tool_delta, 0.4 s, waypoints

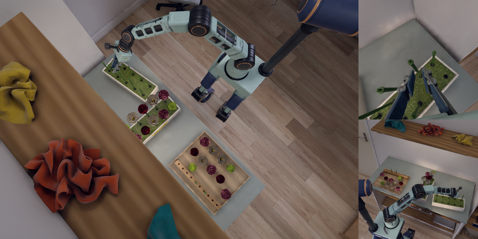R -384 1084 510, -52 82 -24, -41 0 91, 22. Base. Camera 1260, 0 98 18, 100 0 0

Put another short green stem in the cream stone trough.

R488477430504499496500 B500500500
